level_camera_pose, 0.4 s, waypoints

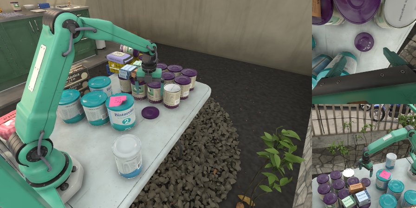R -31 456 680, 0 100 0, 99 0 -11, 110. Camera 599, 0 62 79, 100 0 0
R492614420500600500599500489110

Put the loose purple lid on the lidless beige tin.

R492646420500600500600500497110
